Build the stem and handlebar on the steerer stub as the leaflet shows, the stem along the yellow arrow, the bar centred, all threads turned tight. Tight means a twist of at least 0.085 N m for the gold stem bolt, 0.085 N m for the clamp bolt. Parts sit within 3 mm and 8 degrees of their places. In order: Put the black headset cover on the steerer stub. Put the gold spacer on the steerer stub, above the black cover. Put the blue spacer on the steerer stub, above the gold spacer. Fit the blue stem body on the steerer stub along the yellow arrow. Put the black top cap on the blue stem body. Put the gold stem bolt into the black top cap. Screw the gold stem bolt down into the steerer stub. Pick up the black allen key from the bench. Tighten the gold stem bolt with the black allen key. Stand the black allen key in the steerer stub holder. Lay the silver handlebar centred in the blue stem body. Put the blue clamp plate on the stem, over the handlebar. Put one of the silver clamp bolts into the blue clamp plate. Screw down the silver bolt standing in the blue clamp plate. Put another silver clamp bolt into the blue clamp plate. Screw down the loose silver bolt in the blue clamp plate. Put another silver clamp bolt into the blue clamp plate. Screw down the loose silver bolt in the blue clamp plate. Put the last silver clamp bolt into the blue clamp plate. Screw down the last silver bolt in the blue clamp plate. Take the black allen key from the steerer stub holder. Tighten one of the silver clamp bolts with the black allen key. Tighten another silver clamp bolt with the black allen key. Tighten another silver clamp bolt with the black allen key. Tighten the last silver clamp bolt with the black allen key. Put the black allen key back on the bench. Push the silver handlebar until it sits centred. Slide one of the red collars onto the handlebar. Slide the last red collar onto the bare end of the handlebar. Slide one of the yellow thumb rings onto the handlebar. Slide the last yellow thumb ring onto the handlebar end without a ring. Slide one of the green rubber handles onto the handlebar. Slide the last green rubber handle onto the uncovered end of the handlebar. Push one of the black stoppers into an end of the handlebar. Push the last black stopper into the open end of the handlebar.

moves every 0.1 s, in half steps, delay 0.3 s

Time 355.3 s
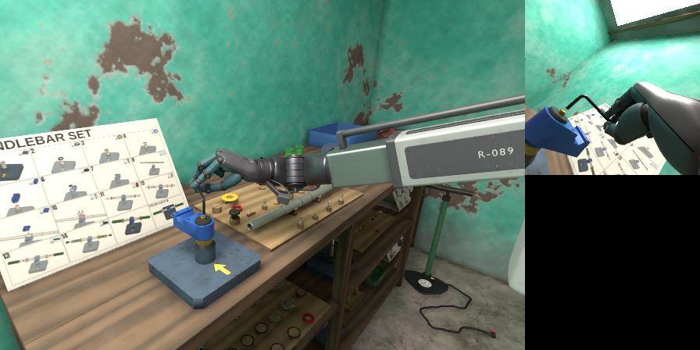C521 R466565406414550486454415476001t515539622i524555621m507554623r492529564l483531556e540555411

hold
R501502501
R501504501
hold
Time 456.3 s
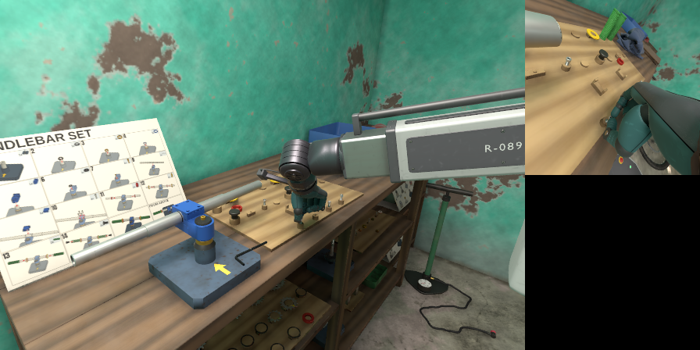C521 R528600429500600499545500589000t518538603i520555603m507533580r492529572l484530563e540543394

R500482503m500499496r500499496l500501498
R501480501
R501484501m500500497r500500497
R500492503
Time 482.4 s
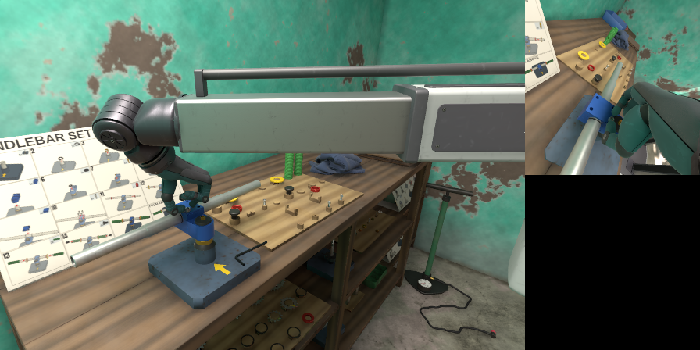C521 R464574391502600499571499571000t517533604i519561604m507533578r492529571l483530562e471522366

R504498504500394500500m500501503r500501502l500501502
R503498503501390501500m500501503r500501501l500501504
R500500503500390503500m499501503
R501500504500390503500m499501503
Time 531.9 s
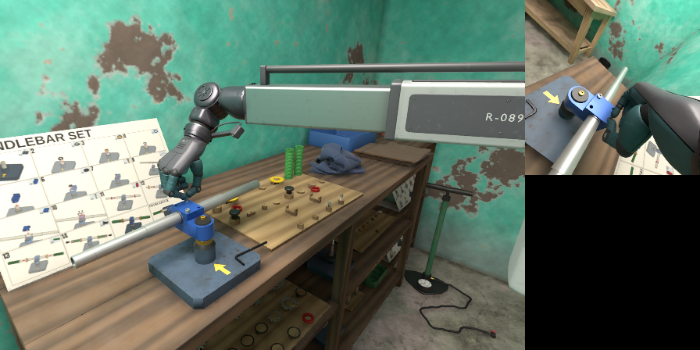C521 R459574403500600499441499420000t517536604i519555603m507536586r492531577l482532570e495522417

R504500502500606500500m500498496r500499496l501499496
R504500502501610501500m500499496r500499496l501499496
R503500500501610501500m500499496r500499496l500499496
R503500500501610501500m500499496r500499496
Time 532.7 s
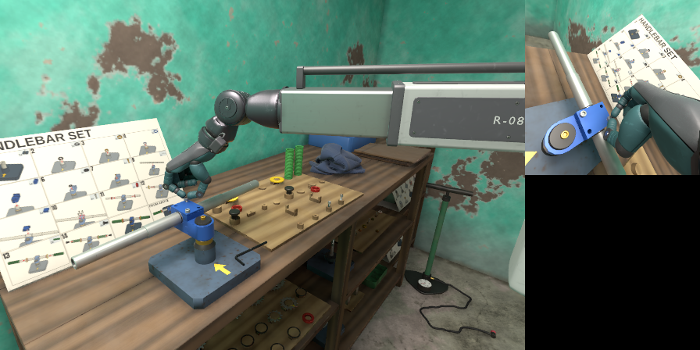C521 R460574404502600498406502534000t517538604i519555603m507532576r492529569l483530559e510521389

R500500500501610499500
R499500501501612499500
R497500500503612497500t502504497m500501498r500501498
R496500501502610496500
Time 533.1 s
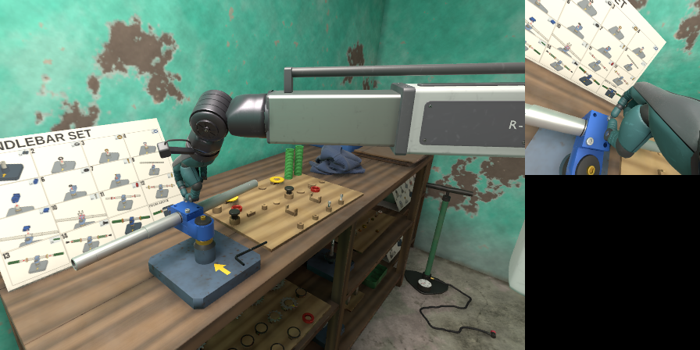C521 R460574403500600498462502592000t516538604i520554602m507532572r492528565l483531557e497521374

R497502503500610497500t501506497i500497499l501500500
R500500503500604497500
R501498504500564497500t501503499i500501501m500500503r499500502l500500502
R501498504499522496500t501498502i499507503m500502510r499501507l500500509
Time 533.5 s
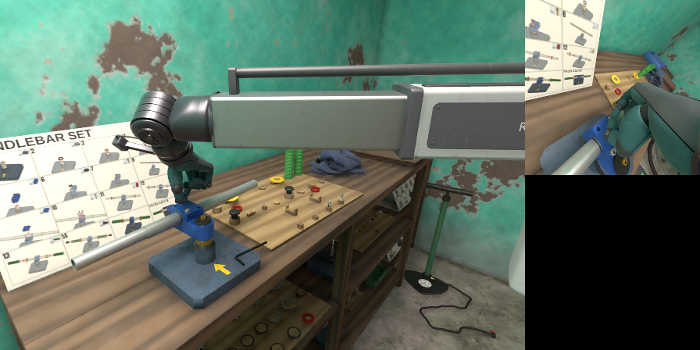C521 R460574402500600499543501590000t517539603i520551601m507533570r492529564l483531557e474522373

Rt501495502i498510504m499502511r499502512l499501509
R501500504t500495502i498509503m499501507l499501511
Rt500496501m500501503r499502506
Rt500499499m500501503r500501503l500501505
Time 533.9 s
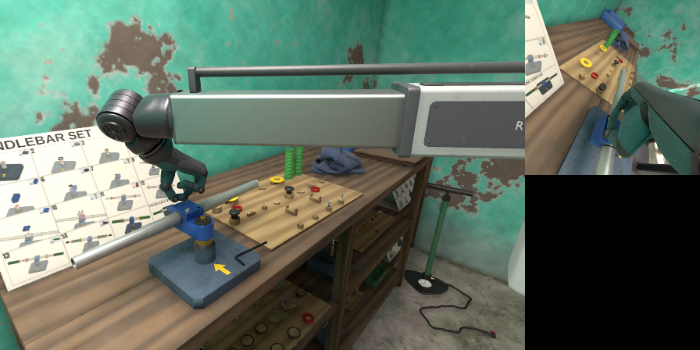C521 R460574402501600500574500567000t517538604i520554602m507533576r492529569l483531561e466522377

Rm500501503
R501500501499494501500m500501503
R501500504499454501500m500501503
R501500504500412500500m500501503
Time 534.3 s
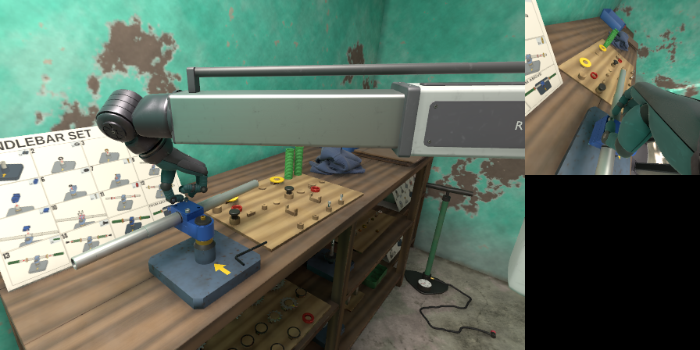C521 R460574402502600499574499567000t518534605i518562605m507535582r491531578l482532570e466522377

R503498503501394501500
R503498503500390503500m500501502
R501500504500390503500
R501500504500390503500
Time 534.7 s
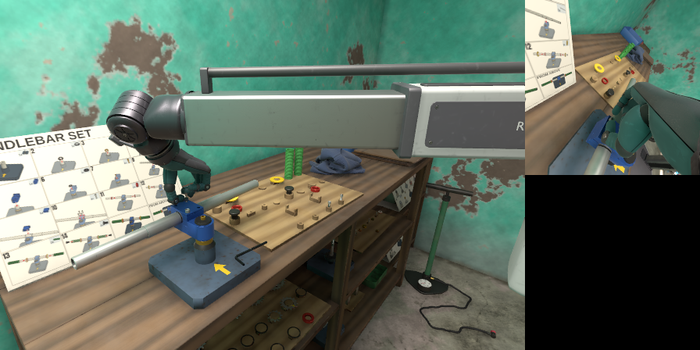C521 R460574402502600499539501592000t518534604i518562605m507536585r492531578l482532570e480522372

R501498504500388503500
R500498506500390503500
R498498504500390503500
R498498504498390504500
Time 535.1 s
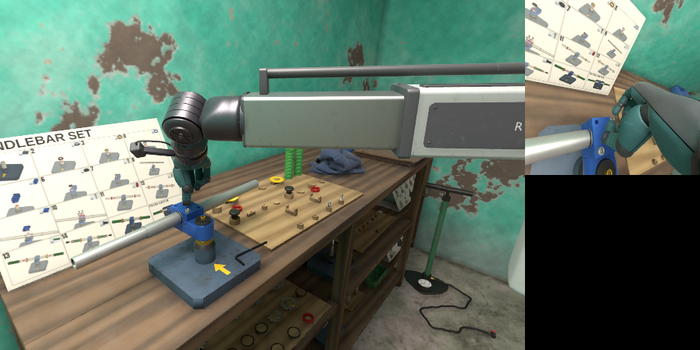C521 R460575403502600499458502591000t518534604i518562605m507537587r492531578l482532570e501522377

R498498504497390503500
R498498504497390503500
R497496506497390503500
R498496504497390503500
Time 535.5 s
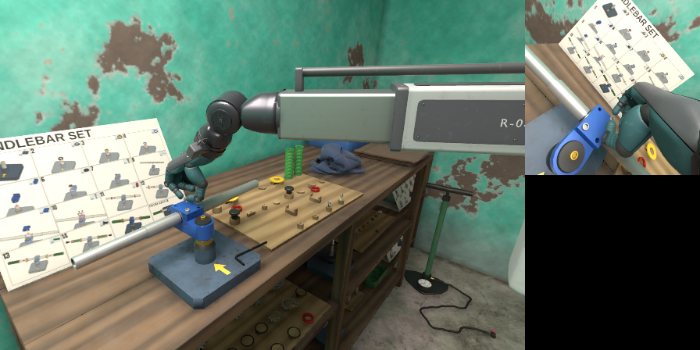C521 R460575403502600500404502529000t518534604i518562605m507537587r492531578l482532570e510522394

R497498503496390501500
R497498500496396501500
R499496501497434500500
hold
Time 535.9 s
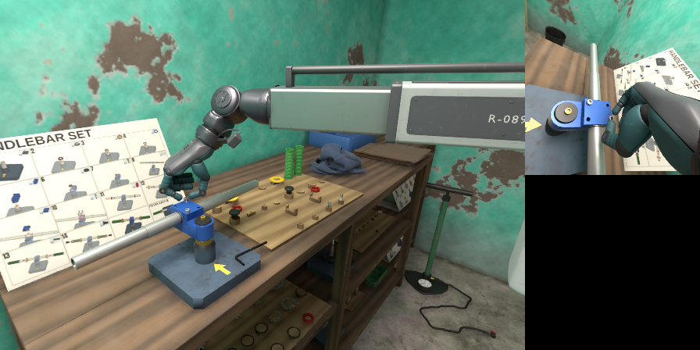C521 R459574403501600500414501449000t518534604i518562605m507537587r492531578l482532570e501522412

hold
R500500503497500500500
R500500503
hold
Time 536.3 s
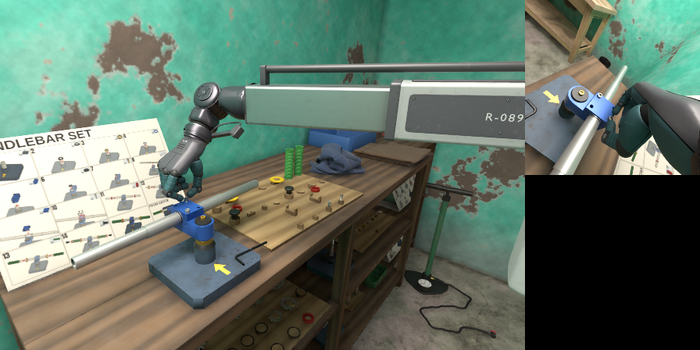C521 R459574403500600500440500420000t518534604i518562605m507537587r492531578l482532570e495522417

Rt500502499i500498499
Rt500505500i501495499
hold
Ri501495499
Rt500500499i501495499
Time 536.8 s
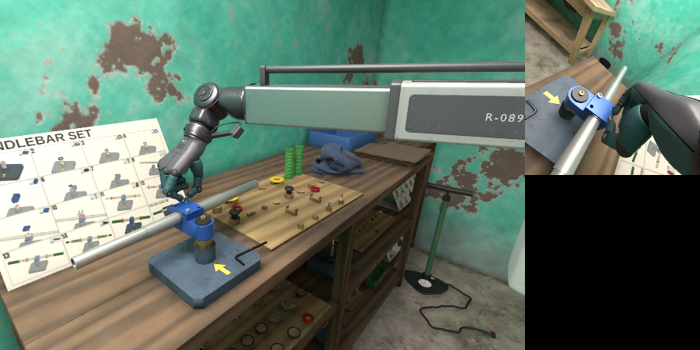C521 R459574403501600499440499420000t518535604i518561604m507537587r492531578l482532570e495522418

Rt500497499i500499499
Rt500500498i500498498m500499498r500499498l501500499
Rt501505498i501496497m500498496r500499496l501499496
R501500501500508500500m500498496l502499496
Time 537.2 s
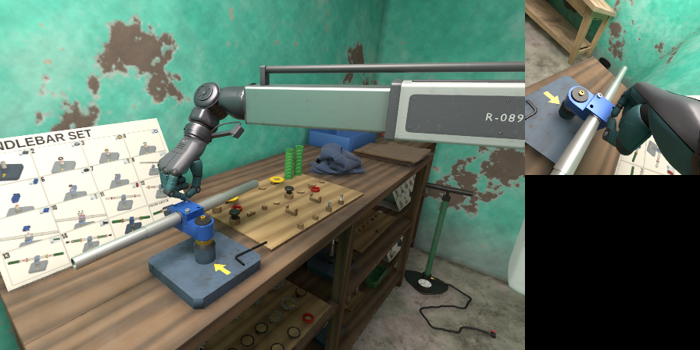C521 R458574403501600499440499420000t518537603i520555603m507537587r492531578l482532570e495522418

R503500503500546500500m500498496r500499496l502499496
R503500503501588499500t500504498i500495498m500498496r500499496l502500496
R506500503500606500500m500498496r500499496l501499496
R504500502501610501500m500499496r500499496l501499496
R504502502501610501500m500499496r500499496l500499496
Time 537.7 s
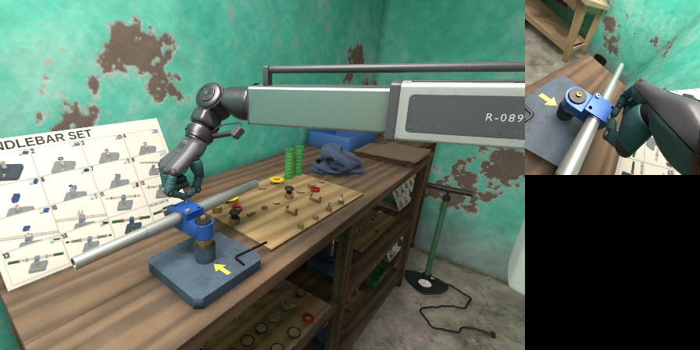C521 R459574403501600499423500436000t518538604i520555603m507534582r492530574l483531565e502522412

R503502500501610501500m500499496r500499496
R503502500503610500500m500499496r500499496l500500498
R501502499503610500500m500499496r500499496l500501498
R501502499501610501500
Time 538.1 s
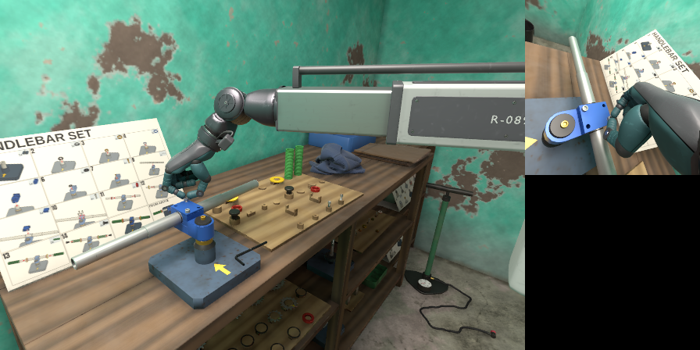C521 R459574404501600498401502514000t518538604i519555603m507533577r492529570l484530560e511521393

R500502500501610499500m500500497r500500497l500501499
R500502500501610499500
R500502500501610499500
R499502501501610499500i501496497m500501498r500501497
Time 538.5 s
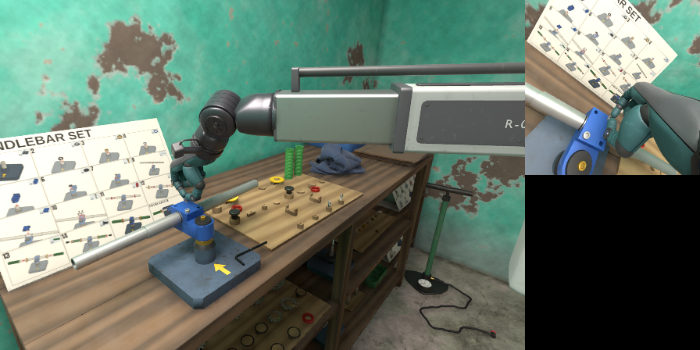C521 R460574403500600498444502583000t517538604i519555603m507532573r492528566l483531557e501521377

R497502500500610497500
R496502501500610497500
R497500503500604497500t501503498i501497498
R498500504499564496500t500501499i500499499r500499500
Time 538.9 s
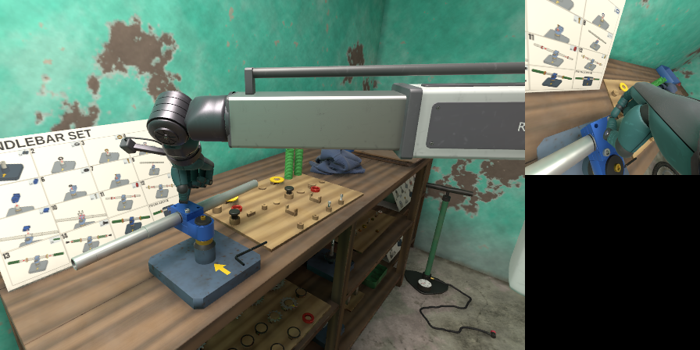C521 R460574402499600499524501597000t517538604i519555603m507532571r492529565l483531557e480522372

R498500504499522496500t501500500i499500500r500500501
Rt501499500
Rt501498500i500501500
Rt500498500
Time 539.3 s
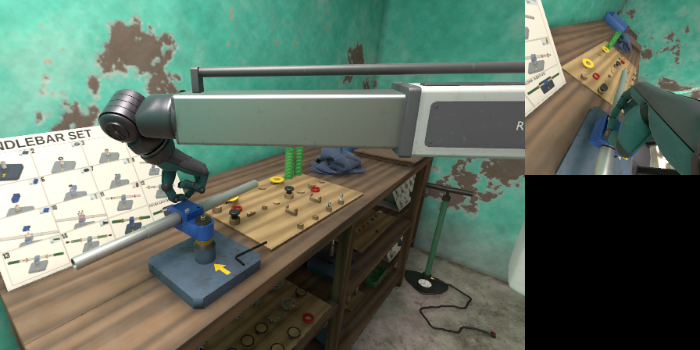C521 R460574402501600499574500567000t517538604i519555603m507533570r492529564l483531557e467522377

Rt500496501i500503501
Rt500496500i499506501m500500503r500500504l500499504
Rt500498500m500500508r499499506l500500504
Rm499502512r499502509l499501509
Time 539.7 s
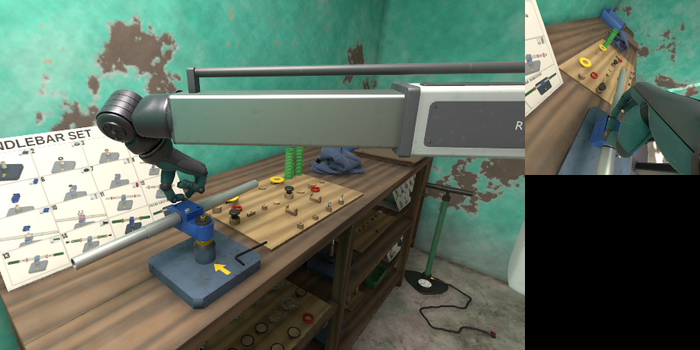C521 R460574402501600499574500567000t517536604i519556603m507533570r492529565l483531557e466522377

R501500501500492500500t500501500m500501507l500501505
R503500503499454501500m500501503r500503506l499501507
R504500504499414501500m500501503l500501506
R504498504501394501500
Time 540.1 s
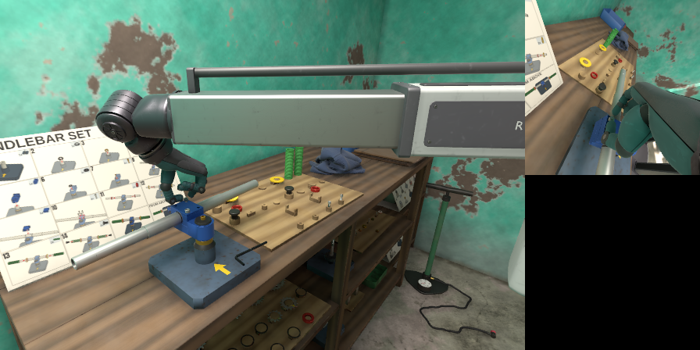C521 R460574402501600499574500567000t517533604i518562604m506533579r492529573l482531564e467522377

R503498503501390501500
R503500506499390501500m500501503
R501500507500390503500m500501503
R500498506500388503500m500501503
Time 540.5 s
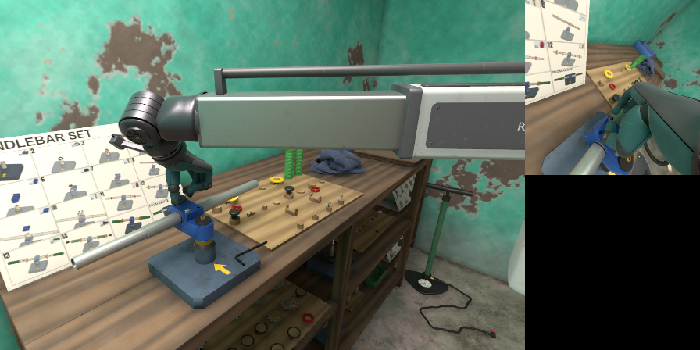C521 R460575403501600499519501598000t517534604i518562604m507534583r492532578l482532570e486522372

R500498506500388503500m500501502
R500498506498390504500
R498498507498390504500
R497496508498390504500
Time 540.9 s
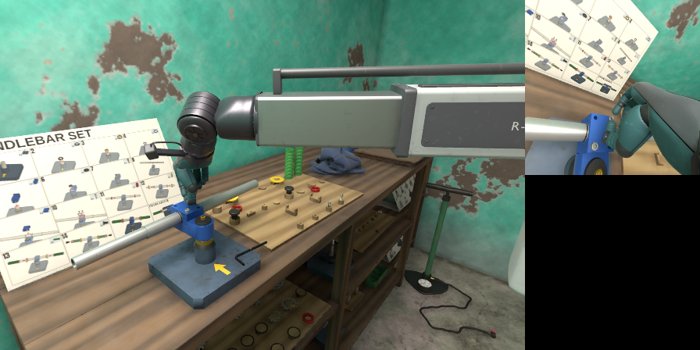C521 R460575403503600499439502579000t517534604i518562604m507535586r492532578l482532570e505522381

R496496507497390503500
R494498505497390503500
R494498503497390503500
R496498501497390500500
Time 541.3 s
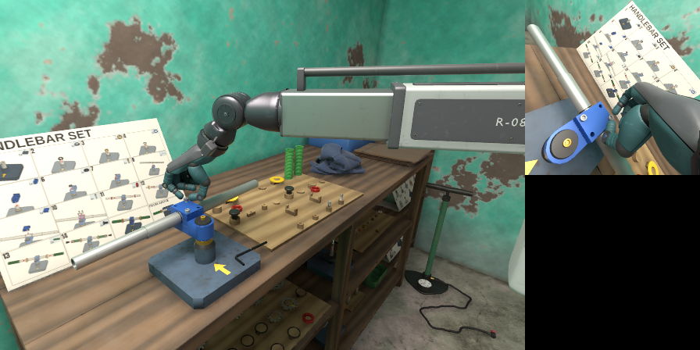C521 R460575404502600500400502508000t517534604i518562604m507536586r492532578l482532570e510522399

R494496500497398500500
R496496501496436501500
hold
R501498501497496500500
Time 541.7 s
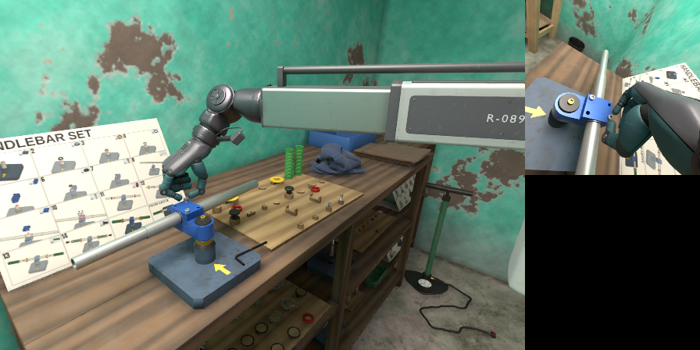C521 R458574404501600501426501432000t517534604i518562604m507536586r492532578l482532570e497522416

hold
R500500503
hold
R503500500
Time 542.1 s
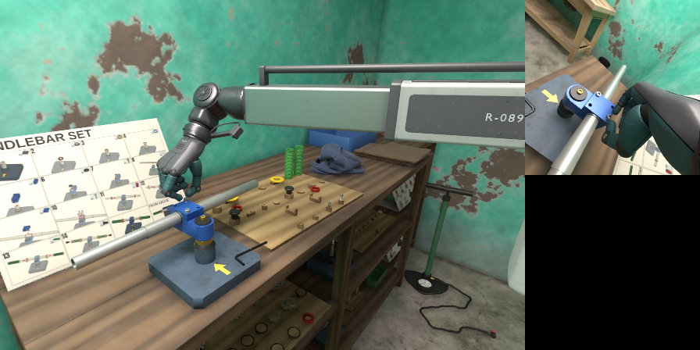C521 R458574403500600499440499420000t517534604i518562604m507536586r492532578l482532570e494522418

R506500497500500497500t500502500i500499500
Rt500505500i500496499
R501498499500500500500
Ri500496499
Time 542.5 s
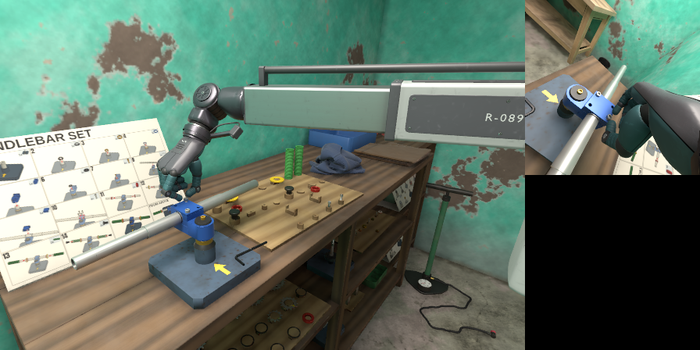C521 R458574403500600499440499420000t517534604i518562604m507536586r492532578l482532570e494522418

Rt501498500i501496499
Ri501496499
Ri501496499
Rt500502499i500499500
